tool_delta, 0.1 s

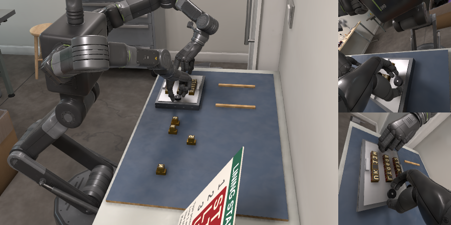R -1 734 1234, 0 100 0, 70 0 72, 32, tips 15 23 124, 24 70 125, 6 70 125, -10 40 66, -21 39 59. L 33 734 1417, 0 100 -1, 86 1 51, 33, tips 15 -23 124, 23 -71 125, 6 -71 125, -10 -40 66, -22 -39 59. Base. Camera 1670, -2 55 84, 100 5 0

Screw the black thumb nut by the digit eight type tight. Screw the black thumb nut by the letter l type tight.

R499500501500499468501t500499500m500500500r500500500l500500500 L500500500500500469500t500500500i500500500m500500500r500500500l500500500 B500500500
